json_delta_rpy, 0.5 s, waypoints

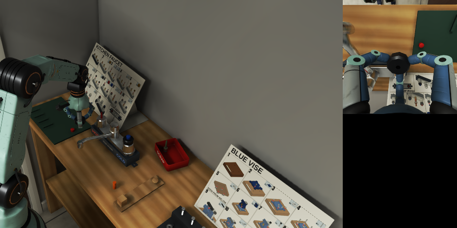R 378 190 131, 0 0 -100, 53 85 0, 40, tips 0 -32 134, 23 13 131, -23 13 132. Base. Camera -189 -810 1125, 59 50 -63, 71 -70 11

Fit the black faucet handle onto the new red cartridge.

{"arm": {"position": {"x": 85.5, "y": -7.5, "z": 34.4}, "rotation": {"roll": -0.1, "pitch": 0.0, "yaw": 0.0}, "grip": 0.18, "thumb": {"thumb_x": 0.0, "thumb_y": 6.2, "thumb_z": -2.3}, "index": {"index_x": -7.5, "index_y": -4.6, "index_z": -3.6}, "middle": {"middle_x": 7.4, "middle_y": -4.3, "middle_z": -3.6}}, "base": {"forward": -0.2, "left": 0.1, "turn_left": 0.0}}
